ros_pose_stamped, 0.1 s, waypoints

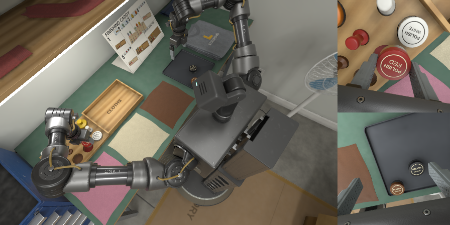R 503 -265 191, 0 0 -100, 10 -100 0, 110. L 539 440 81, 0 0 -100, -81 -58 0, 53. Base. Camera -1 351 958, 33 -32 -89, -75 -66 -4
right_pose: {position: {x: 0.5031, y: -0.2647, z: 0.1909}, orientation: {x: 0.999, y: 0.048, z: -0.002, w: 0.000}}
right_gripper: {position: 0.1100}
left_pose: {position: {x: 0.5388, y: 0.4400, z: 0.0812}, orientation: {x: 0.889, y: -0.458, z: 0.001, w: 0.002}}
left_gripper: {position: 0.0527}
base: {forward: 0.0000, left: 0.0000, turn_left: 0.000}

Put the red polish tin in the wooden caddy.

right_pose: {position: {x: 0.5025, y: -0.2646, z: 0.1912}, orientation: {x: 0.999, y: 0.048, z: 0.002, w: 0.001}}
left_pose: {position: {x: 0.5406, y: 0.4600, z: 0.0762}, orientation: {x: 0.900, y: -0.436, z: 0.001, w: 0.002}}
left_gripper: {position: 0.0470}
